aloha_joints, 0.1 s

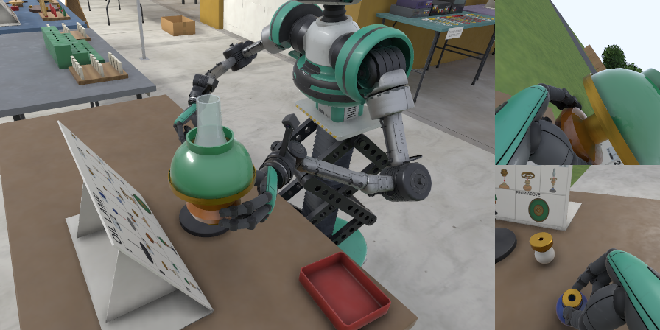R joints 45 53 -55 118 51 -43 59, 480 -45 53, -10 58 -81, 98 17 0, 12, tips 15 28 124, 15 64 125, 6 45 63, -10 43 56, -22 42 51. L joints 3 37 9 121 147 53 -23, 563 456 243, 100 0 5, 0 -100 4, 80, tips 13 3 125, 23 -91 126, 5 -93 125, -8 -30 77, -22 -42 51. Torso joints 202. Base. Camera 712 898 618, -34 -76 -55, -92 38 5
[0.044, 0.650, 0.150, 2.107, 2.573, 0.919, -0.409, 0.83, 0.013, 0.003, 0.125, 0.023, -0.091, 0.126, 0.005, -0.093, 0.125, -0.008, -0.030, 0.077, -0.022, -0.042, 0.051, 0.780, 0.922, -0.959, 2.054, 0.883, -0.752, 1.035, 0.12, 0.015, 0.028, 0.124, 0.015, 0.064, 0.125, 0.006, 0.045, 0.063, -0.010, 0.043, 0.056, -0.022, 0.042, 0.051, 0.202, 0.000, 0.000, 0.000]

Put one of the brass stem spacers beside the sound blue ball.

[0.043, 0.650, 0.152, 2.111, 2.574, 0.921, -0.410, 0.68, 0.019, -0.044, 0.122, 0.022, -0.069, 0.125, 0.006, -0.070, 0.122, -0.009, -0.031, 0.080, -0.022, -0.042, 0.050, 0.779, 0.925, -0.959, 2.057, 0.883, -0.750, 1.036, 0.14, 0.015, 0.026, 0.124, 0.015, 0.066, 0.125, 0.006, 0.044, 0.063, -0.010, 0.043, 0.056, -0.022, 0.042, 0.051, 0.202, 0.000, 0.000, 0.000]
